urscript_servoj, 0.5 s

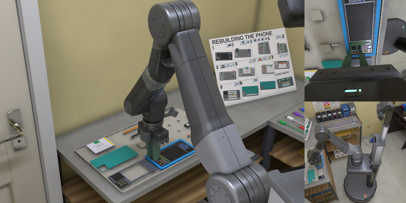R joints -15 47 96 0 38 -97, 520 58 26, 0 0 -100, -93 -38 0, 21. Torso joints 503. Base. Camera -556 429 866, 83 -28 -48, -32 -95 1
servoj([-0.2681, 0.8124, 1.6735, -0.0049, 0.6561, -1.6848])
rq_move(206)
set_torso([0.503])
set_base([0.000, 0.000, 0.0000])

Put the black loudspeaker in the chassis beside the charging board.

servoj([-0.1750, 0.8163, 1.5862, 0.0056, 0.7398, -1.7788])
rq_move(187)
set_base([0.000, 0.000, -0.0001])
